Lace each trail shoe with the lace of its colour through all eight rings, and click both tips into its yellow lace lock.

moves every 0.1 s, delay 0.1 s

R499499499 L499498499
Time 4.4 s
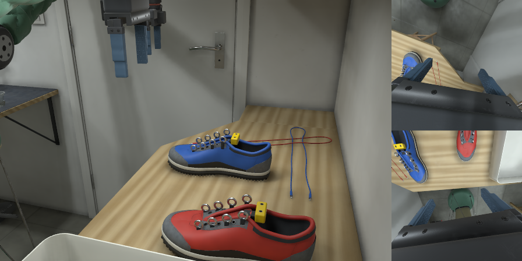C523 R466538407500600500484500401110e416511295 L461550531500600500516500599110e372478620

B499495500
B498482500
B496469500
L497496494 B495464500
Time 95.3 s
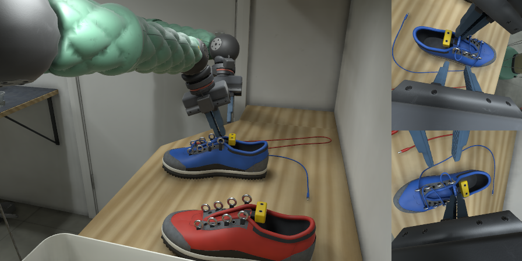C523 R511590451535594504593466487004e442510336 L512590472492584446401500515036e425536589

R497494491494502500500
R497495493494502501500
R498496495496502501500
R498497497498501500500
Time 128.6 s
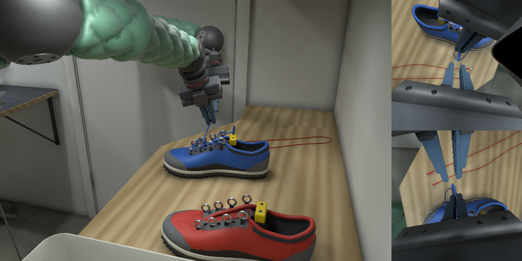C523 R506592476529593523596474486004e444507350 L507588488502588452401509513014e412529599

hold
hold
R499499499
hold
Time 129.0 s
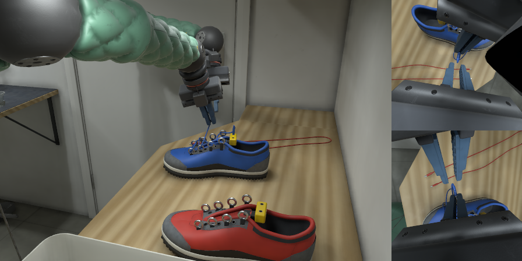C523 R506592477529593524596474486004e444508350 L507588488502588452401509513014e412529599

hold
L499501496
L499504493500501500500
L499507490
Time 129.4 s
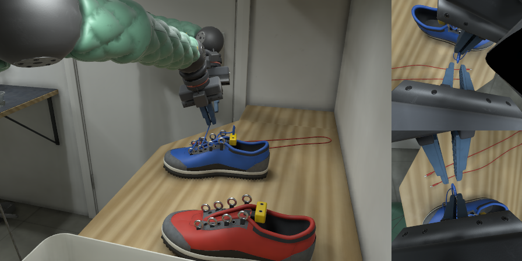C523 R506592477529593524596474486004e444508350 L507589487502588452401509513014e413529599

L499509490499501500500e511502492
L498506492
L498501496
hold
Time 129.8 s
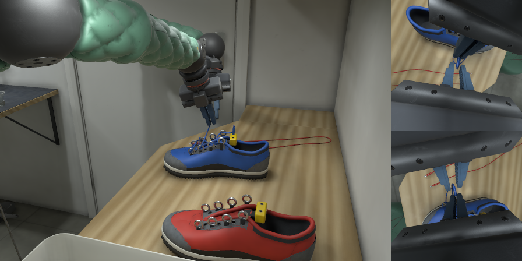C523 R506592477529593524596474486004e444508350 L507592484501587451401509514014e415529597

hold
L499498499500500500486
hold
hold
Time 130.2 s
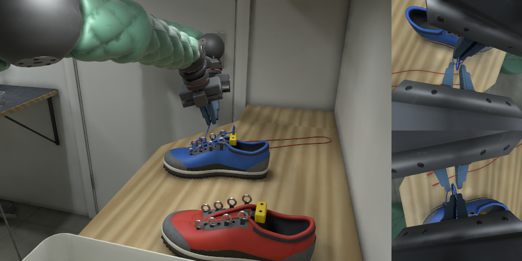C523 R506592477529593524596474486004e444508350 L507593483501587451401509514013e415529597

hold
R499498499500500500510
hold
hold
hold
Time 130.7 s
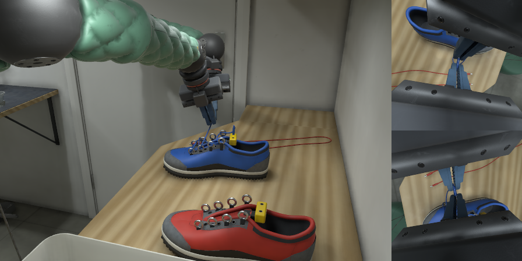C523 R506592477528593524596474486006e444508350 L507593483501587451401509514004e415529597

hold
hold
R498498497499500499522
R497497492
R496495484498501499500 L499500497500500501500
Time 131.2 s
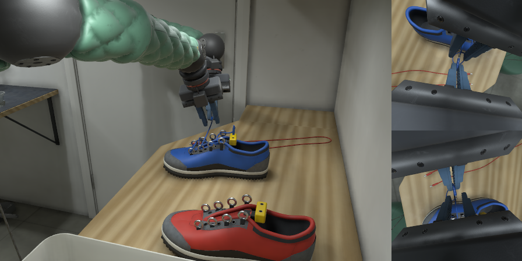C523 R506592476529593523595474486035e444508350 L507593483501587451401509514004e415529597

R496494475497501498500e497495489 L500502492498500502500
R495494469496502497500e495490486 L500505486497501504500
R494494467496502497500e495492484 L500507481496501505500
R494495468496501497500e495494485 L500507480496501505500
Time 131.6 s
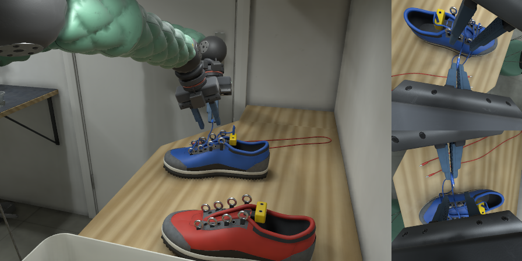C523 R505591467532593519594470486036e441503343 L507594480497586449401506514004e418530595

R495494471496501498500e495494487 L500506482497501504500
R495495478497501499500 L499504486498501503500
R496496487498501499500 L499502491
R498498494 L499500495
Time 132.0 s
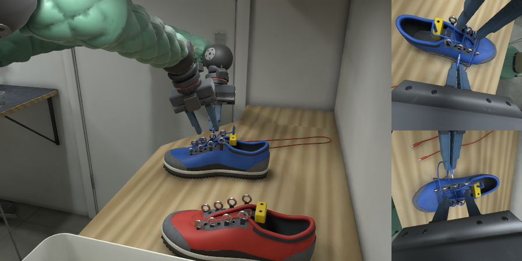C523 R503589455535593513593467486036e438498336 L507597473491583445401500516004e423532591

R498498498
hold
R499498499
hold
R500500500500500500474
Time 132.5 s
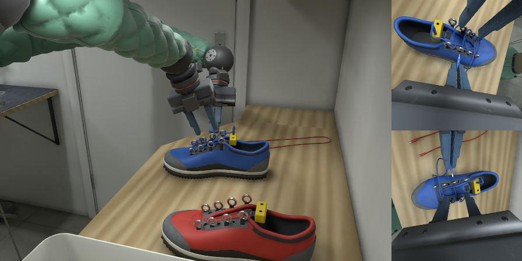C523 R502589453536593512593466486036e437497335 L508598472491583445401499516004e424532590

R501501502
R502503504
R505506506
R506508507 L499499499
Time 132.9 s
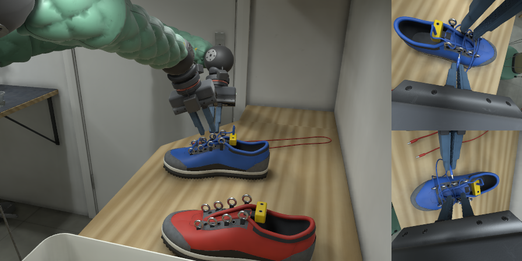C523 R503590454536593512593466486011e438498336 L508598472491583445401499516004e424532590

R505509506 L499499497499499500500
R504510503 L499499495
R502509501 L498499494498499500500
R500506500 L498498492
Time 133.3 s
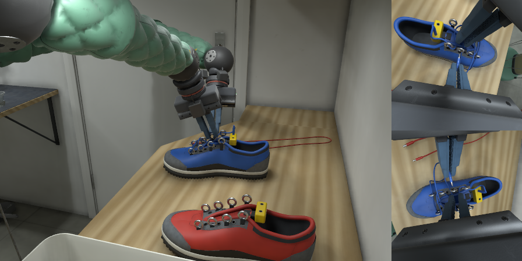C523 R506595457536593512593466486010e440502339 L508598471491583444401499515004e424532590

R498503500 L498498492
R497501500 L498497491
L497498490
L497498491
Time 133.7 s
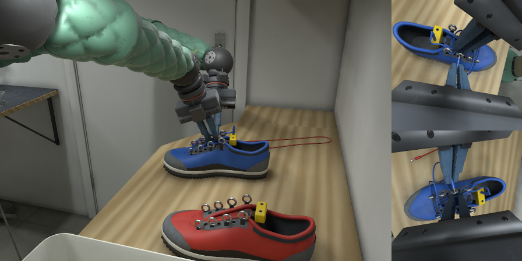C523 R506597458536593512593466486010e441504340 L507598468491582443401500514004e425533589

R499498500 L498498492
L498498493
hold
L499498498
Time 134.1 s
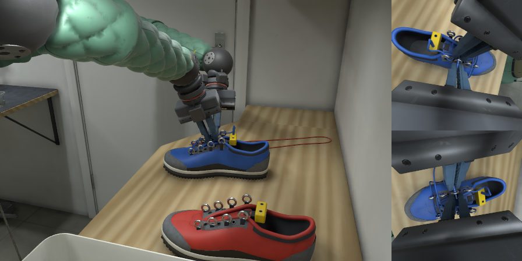C523 R506597458536593512593466486010e441504340 L507598464491582443401500515004e426533588

R499498499500499499495
R499498499500499499495e502502506
R498499499500500500495e502503506
Re503507505
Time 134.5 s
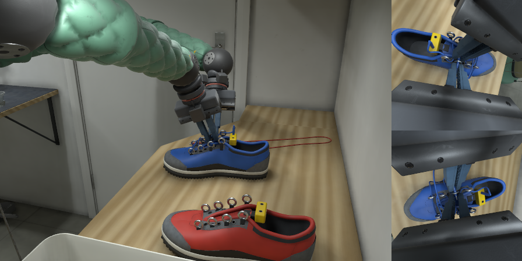C523 R506597458536592512593465487005e441503340 L507598464491582443401500515004e426533587

hold
R499498499
R499498499500500500490
hold
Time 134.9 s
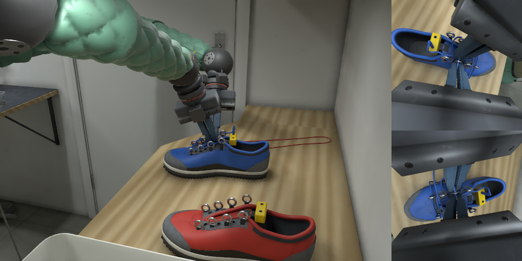C523 R506597458536593512593466486005e441503340 L507598464491582443401499515004e426533587

hold
hold
L499498499500500499510
hold
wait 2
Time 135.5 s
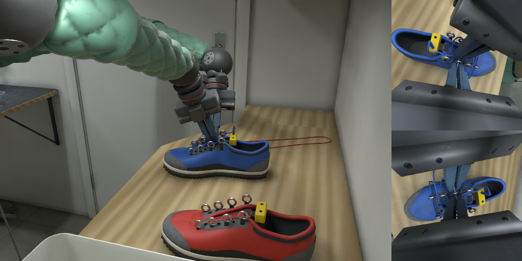C523 R506597458536593512593466486004e441503340 L507598464492582443401500515006e426533588

L498498500
R498498498499500500500 L498497502
R498498497498501500500 L498495505500500500522
R498497494495502500500 L498493508
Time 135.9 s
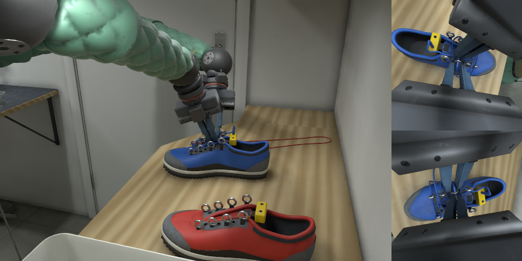C523 R506597457536593512593466487004e441502341 L506598465492582443401500515014e426533588

R497496492493503501500 L498491512
R497495493492503501500 L498490514e496497503
R497496493493503501500 L498490514e496497503
R498497495495502501500 L498492510
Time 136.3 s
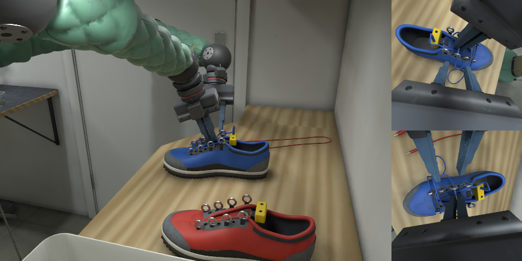C523 R505596455535594502593466486004e440499344 L506595470492582443401500514036e423531591

R499497497 L498494506
R499499498499500500500
L499498500
hold
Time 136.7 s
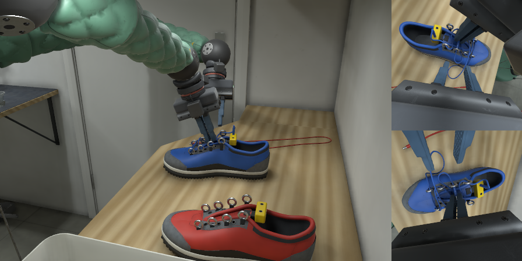C523 R505596454534594497593466486004e440498346 L506593473492582443401500515036e421531592

hold
R498497499501500500500
R498496498503499499500
R499494498505498499500
R499492497505498499500
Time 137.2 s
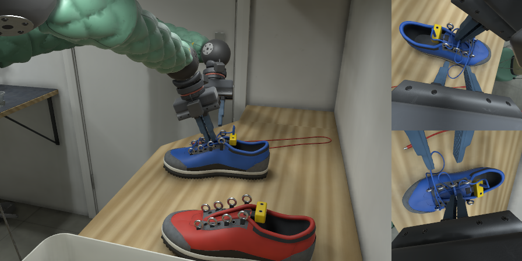C523 R505596454535594499593466486004e440498344 L506593473492582443401500515036e421531592

R499491496504499500500
R498491495501500500500
R498493493497501500500
R497494492494502501500
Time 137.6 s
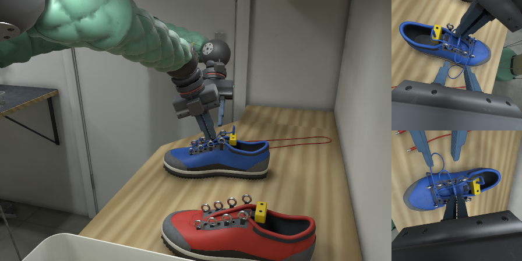C523 R505593452535594504593466486004e439498340 L506593473492582443401500515036e420531593

R497495493494503501500
R498496494495502500500
hold
hold
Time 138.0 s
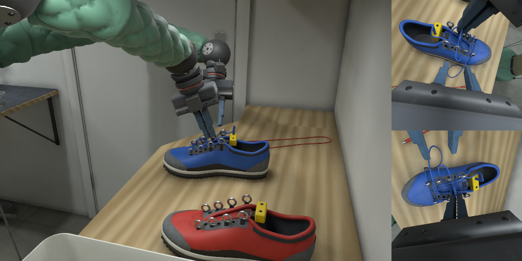C523 R504591450534594495593466486004e438495342 L506593473492582443401500515036e421531593

hold
hold
hold
hold
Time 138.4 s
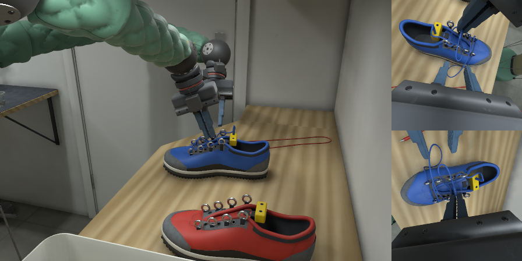C523 R504591449534594495593466486004e438495342 L506593473492582443401500515036e421531592

hold
R498496499504499502500 L499493498503499497478
R496494500509497504500e502515485 L500487497507498493500
R497492500514494507500e502525474 L500479491511498488500
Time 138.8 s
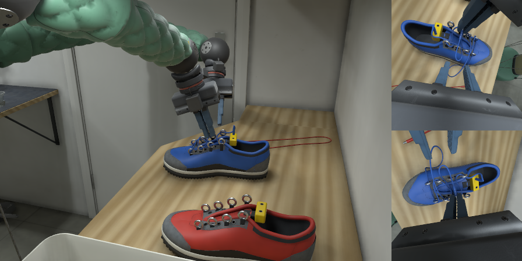C523 R504591450532595499594468486004e438496341 L506592473495583445401503514022e420530592

R499491500519493510500e502538465 L500473485515497484500
R504492500522492512500e503549465 L501472481516497482500
R508493501523491512500e504556471 L502474480516497482500
R509494501521492511500e503554478 L502482482513498486500
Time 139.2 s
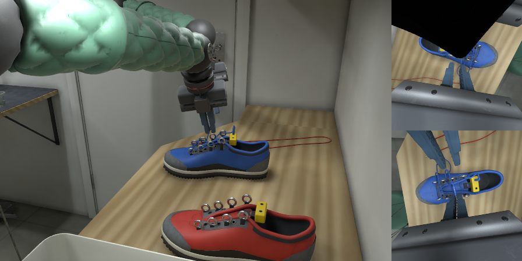C523 R505587450516594529599486490004e437508326 L507581466518592464404524512014e423520589

R508495501518493510500 L500491484509499491500
R505495501512496506500 L500498489504499495500
R501497501506498503500 L499501493
R498497501502499501500 L499501496
